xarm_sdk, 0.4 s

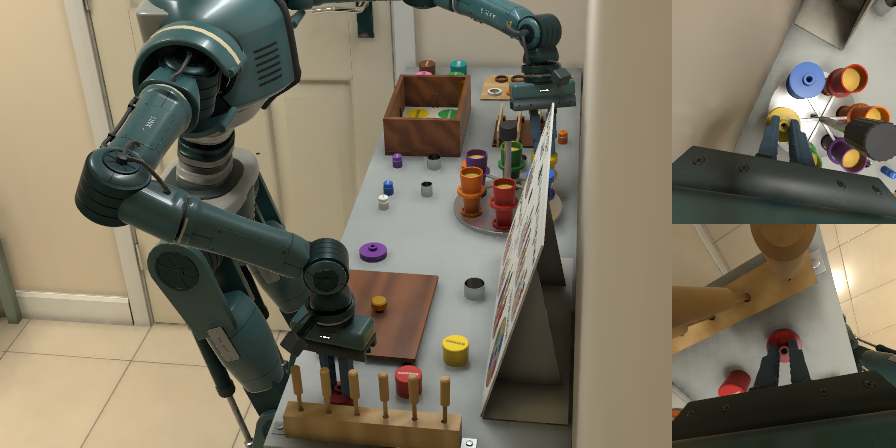R 321 -499 25, 1 1 -100, -98 20 -1, 14. L 583 96 115, 8 -31 -95, -97 -24 0, 14. Base. Camera 643 -1635 1009, -22 83 -52, 97 21 -8
right.set_servo_cartesian([321.2, -498.8, 24.8, -179.6, 0.4, -101.6])
right.set_gripper_position(110)
left.set_servo_cartesian([583.2, 96.4, 114.7, -179.7, -18.7, -76.5])
left.set_gripper_position(109)
base.move(0.0, 0.0, 0.0)

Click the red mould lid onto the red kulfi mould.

right.set_servo_cartesian([321.9, -498.5, 23.7, -179.9, 0.3, -101.6])
right.set_gripper_position(3)
left.set_servo_cartesian([582.8, 98.1, 113.3, -180.3, -17.8, -76.3])
left.set_gripper_position(225)
base.move(0.1, 0.0, 0.0)
